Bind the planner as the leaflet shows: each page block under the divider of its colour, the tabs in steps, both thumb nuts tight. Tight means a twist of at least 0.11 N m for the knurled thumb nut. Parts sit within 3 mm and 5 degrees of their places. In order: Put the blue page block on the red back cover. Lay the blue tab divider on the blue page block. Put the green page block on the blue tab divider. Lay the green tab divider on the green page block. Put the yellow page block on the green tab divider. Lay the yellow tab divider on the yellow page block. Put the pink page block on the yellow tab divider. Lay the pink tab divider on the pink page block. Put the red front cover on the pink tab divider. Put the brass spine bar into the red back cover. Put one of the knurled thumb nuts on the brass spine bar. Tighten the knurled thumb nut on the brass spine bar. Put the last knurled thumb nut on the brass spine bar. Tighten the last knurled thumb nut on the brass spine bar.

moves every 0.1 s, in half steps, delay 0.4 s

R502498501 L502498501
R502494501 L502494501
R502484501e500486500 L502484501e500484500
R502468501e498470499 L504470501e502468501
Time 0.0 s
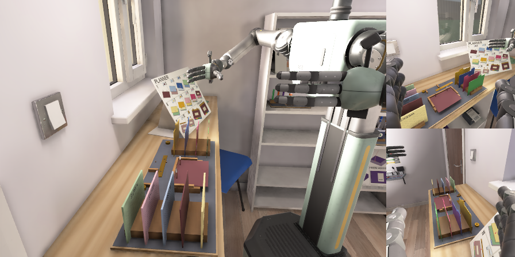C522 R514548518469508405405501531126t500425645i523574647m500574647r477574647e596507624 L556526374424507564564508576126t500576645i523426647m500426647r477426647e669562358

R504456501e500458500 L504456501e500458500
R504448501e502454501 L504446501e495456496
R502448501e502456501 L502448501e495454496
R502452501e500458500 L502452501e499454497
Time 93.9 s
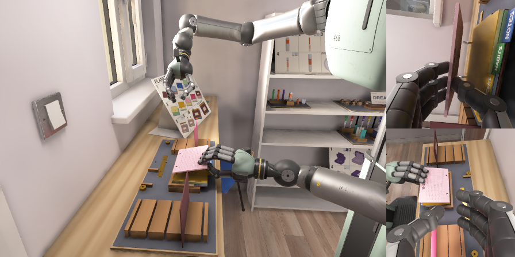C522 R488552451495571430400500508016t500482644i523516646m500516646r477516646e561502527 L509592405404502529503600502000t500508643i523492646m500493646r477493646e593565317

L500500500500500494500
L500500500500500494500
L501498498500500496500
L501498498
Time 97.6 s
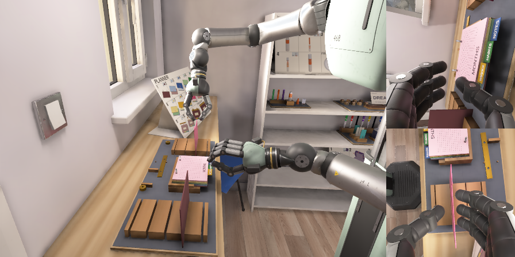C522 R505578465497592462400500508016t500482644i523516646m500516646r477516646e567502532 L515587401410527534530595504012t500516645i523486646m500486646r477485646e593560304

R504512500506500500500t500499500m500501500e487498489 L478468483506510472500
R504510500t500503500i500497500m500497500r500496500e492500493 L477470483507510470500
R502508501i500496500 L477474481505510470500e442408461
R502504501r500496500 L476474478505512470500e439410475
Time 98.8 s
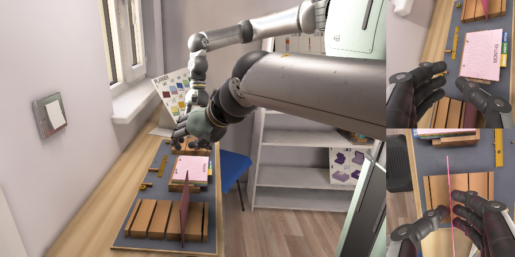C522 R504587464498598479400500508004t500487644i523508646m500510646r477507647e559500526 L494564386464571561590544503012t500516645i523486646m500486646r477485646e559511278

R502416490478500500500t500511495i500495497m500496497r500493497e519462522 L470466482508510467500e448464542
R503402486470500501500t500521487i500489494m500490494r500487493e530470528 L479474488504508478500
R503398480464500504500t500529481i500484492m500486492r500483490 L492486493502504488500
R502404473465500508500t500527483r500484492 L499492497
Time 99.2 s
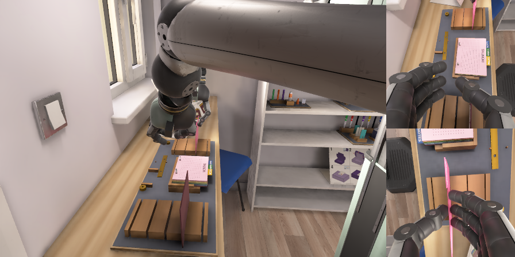C522 R504578463498597475400500508000t500489645i523506647m500506647r477505647e561494528 L485555379495573568599511496012t500516645i523486646m500486646r477485646e548504285

R504424461471498515500i500483492m500487494
R504456448480498525500 L502500501500500500500
R502486437489498534500r500484492
R503508424497498542500i500484493
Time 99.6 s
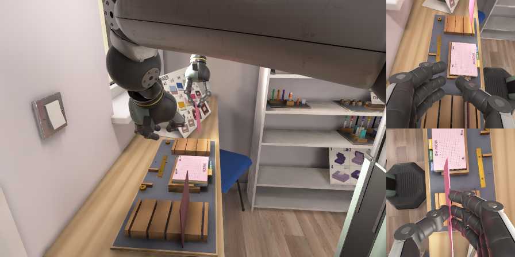C522 R504557458494588453400498509000t500492643i523506646m500505645r477503646e569489535 L482551377505571571600500492012t500516645i523486646m500486646r477485646e543501289

R502522420502500546500
R504526416503500550500 L503498499
R505528423503502550500
R508532428503504548500
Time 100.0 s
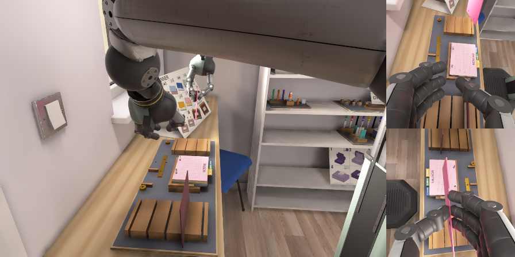C522 R504552445475580445403475507000t500492643i523505646m500505645r477504646e574493538 L482552378505571571600500492012t500516645i523486646m500486646r477485646e543501290

R511534442505506544500
R516538457508510541500
R516540468509514540500e530596477
R518538479509514533500e542604473
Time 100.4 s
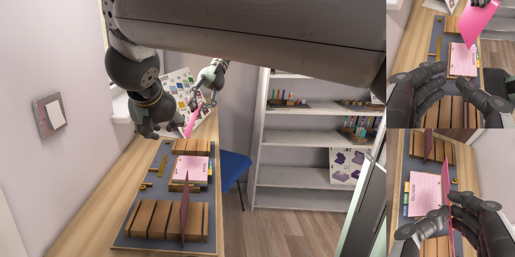C522 R504558427448567447419442507000t500492643i523505646m500505645r477504646e572503535 L482552377505571571600500492012t500516645i523486646m500486646r477485646e543501289

R518536492509514527500e547602466
R515536493507512526500e545602455
R514540492508514529500e547610438
R516544491510516531500e553614422
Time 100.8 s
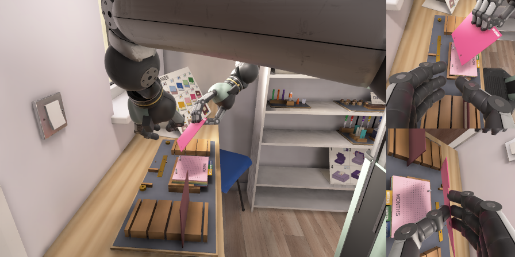C522 R506566420428553456438422508000t500492643i523505646m500505645r477504646e577522530 L482551377505571571600500492012t500516645i523486646m500486646r477485646e543500289

R519548490512518532500e562608414
R522554487512520537500
R525558484514522542500
R523552483515520540500
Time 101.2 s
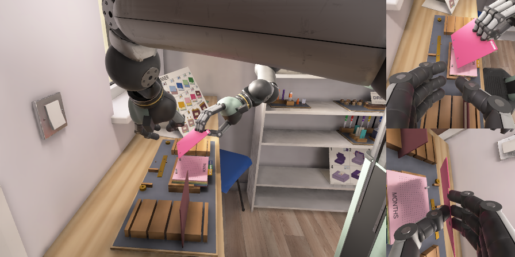C522 R509573418415540465455411508000t500492643i523505646m500505645r477504646e587544518 L482552378505571571600500492012t500516645i523486646m500486646r477485646e543500290

R521546484513518535500e551552415
R515536489509512527500e549538431
R514524492506508517500t500525484i500484491e535522453
R507508498501504509500
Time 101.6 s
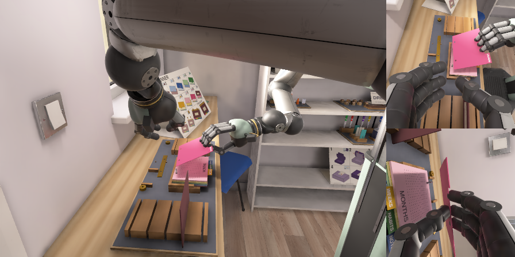C522 R513584415403517480482402504000t500492643i523505646m500505645r477504646e598561499 L482552377505571571600500492012t500516645i523486646m500486646r477485646e543500290

hold
R501500503
hold
hold
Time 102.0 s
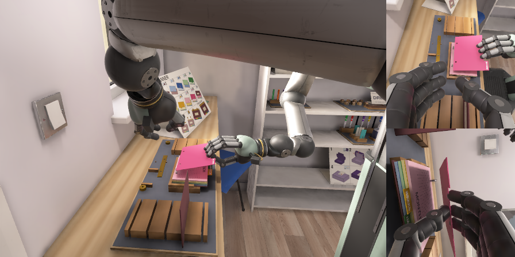C522 R515589413401503487497400500000t500492643i523504646m500505645r477504646e606566489 L482552377505571571600500492012t500516645i523486646m500486646r477485646e543500290

hold
hold
R503498503 L505498504
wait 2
R501500503
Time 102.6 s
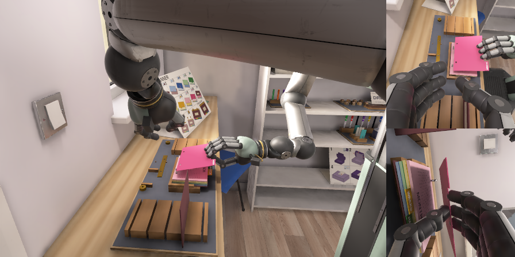C522 R515589413401503487497400501000t500492643i523504646m500505645r477504646e606566489 L482552377505571571600500492012t500516645i523486646m500486646r477485646e543500290

hold
R500500500
R496502499
R490504498499498502500
R486508497497498503500
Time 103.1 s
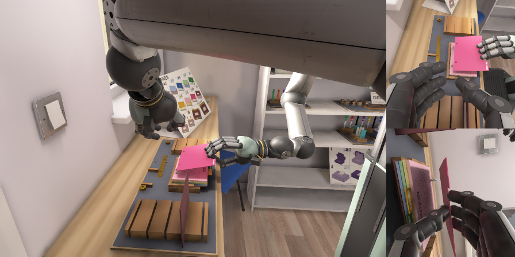C522 R515589413401503487497400501000t500492643i523504646m500505645r477504646e606566489 L482552378505571571600500492012t500516645i523486646m500486646r477485646e543500290

R491508496497498503500
R496506499
R500502500499500497500
R500502500t500525485r500483491
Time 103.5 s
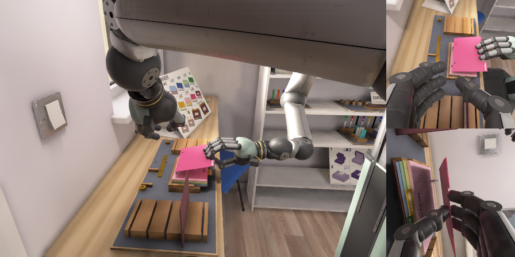C522 R513590413401502486498400501000t500492643i523504646m500505645r477504646e605566488 L482552378505571571600500492012t500516645i523486646m500486646r477485646e543500290

R502504501500500496500
R501504503500500496500
R501500503500500496500
R499498502500500496500
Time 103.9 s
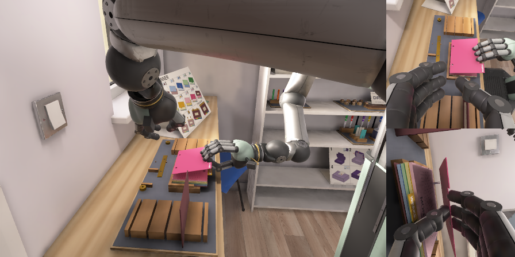C522 R512592412401502486497400502000t500492643i523504646m500505645r477504646e605567487 L482552378505571571600500492012t500516645i523486646m500486646r477485646e543500290

R499500502500500496500
hold
R502498501499500497500
hold
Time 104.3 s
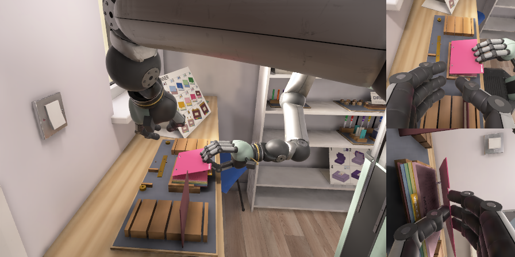C522 R512593412401505486494400503000t500492643i523504646m500505645r477504646e605566488 L482552378505571571600500492012t500516645i523486646m500486646r477485646e543500290

R503498503500500500500
hold
R502500501
hold
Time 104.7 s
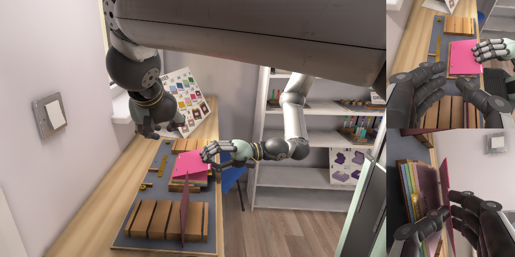C522 R511593412401508486492400503000t500492643i523504646m500505645r477504646e605566488 L482552378505571571600500492012t500516645i523486646m500486646r477485646e543500290

R502498501
Rt500513493i500492496m500494497r500491496 L505502498498500499500
Rt500499500i500499500m500499500r500499500 L509510493496500500500
Ri500501500m500501500r500501500 L517524483493500502500
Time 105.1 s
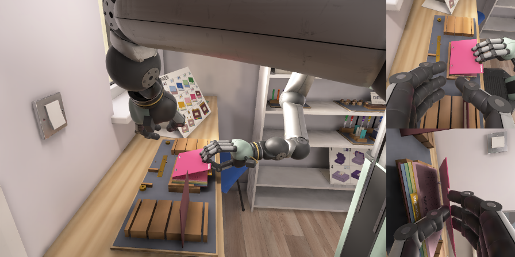C522 R511593412401508486492400503000t500492643i523504646m500505645r477504646e605566488 L482552378505571571600500492012t500516645i523486646m500486646r477485646e543500290

R502496501 L526538471489500502500
Rt500500499i500501500m500501500r500501500 L531550463485500501500
R502494501i500501500m500501500r500501500 L536558456483500500500
Rt500496500i500505500m500505500r500505500 L536560456482502502500
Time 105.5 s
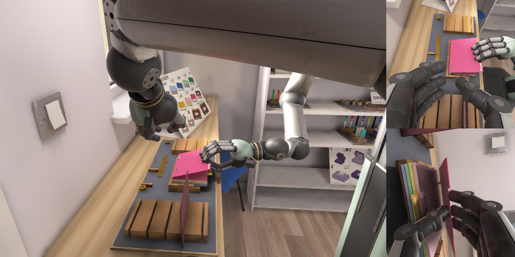C522 R511593412401508486492400503000t500490644i523505646m500505645r477504647e605566488 L483554376505572569600500492012t500516645i523486646m500486646r477485646e544501288

R503496503t500492501i500509500m500508501r500510500 L534554459482502502500
R506496502t500491501m500508501 L529544468487500501500
R510496502t500494501 L518528479491500501500
R519498501 L513516488494500500500
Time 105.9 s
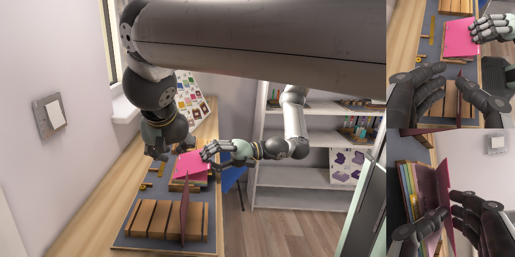C522 R511592412401508486492400503000t500489643i523507646m500507646r477506647e605566488 L490565367505579560600500492012t500516645i523486646m500486646r477485646e549503284

R530498500
R539498499m500501500 L504500501
R539498499e532504499
R534500500e535504498
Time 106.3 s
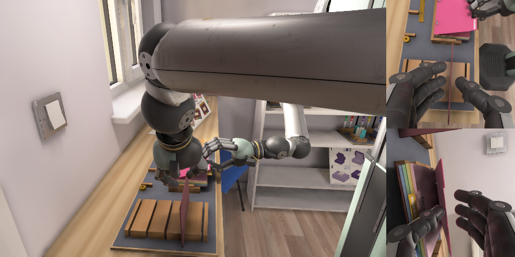C522 R513592412401508486492400503016t500481644i523515646m500515647r477515647e606566489 L495574360505585553600500492012t500516645i523486646m500486646r477485646e552504281

R526500499t500501500e524502498
R515498499t500502500
hold
hold
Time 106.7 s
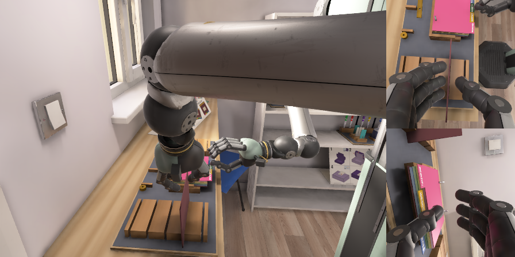C522 R520592411401508486492400503017t500481645i523516646m500516647r477516647e612567489 L495575360505585553600500492012t500516645i523486646m500486646r477485646e552504281

hold
hold
R497494507498498495500 L501500496495500502500
R493486514495496490500 L502506490489500502500
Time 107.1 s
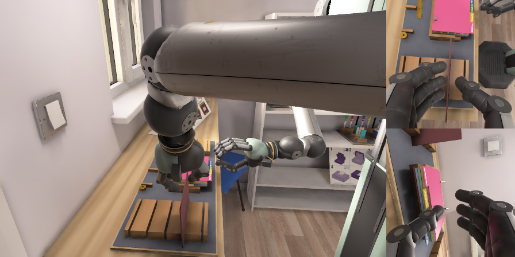C522 R523592411401508486492400503016t500482644i523516646m500516647r477516647e614567489 L495575360505585553600500492012t500516645i523486646m500486646r477485646e552504281

R485476524492494480500 L501512481480500503500
R475468531489490472500 L500518472471500502500e481478512
R471460536485488467500 L499522468467500503500e475470516
R468456539484486462500 L499524470469500503500e477474517
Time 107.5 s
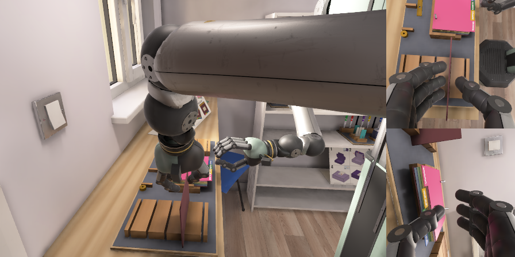C522 R522590412402511484488401504015t500483644i523516646m500516647r477516647e613566492 L495576359504587549600500492012t500516645i523486646m500486646r477485646e552504282

R469456537484486462500 L500524477475500504500e482480515
R472458534485486465500 L502522484482500502500t500498500r500501500e484484513
R475460531487488467500 L504518491t500495500i500503500m500503500r500504500e488490510
R478466530488490470500e445400580 L501512496496500500500t500495500i500504500m500504500r500505500
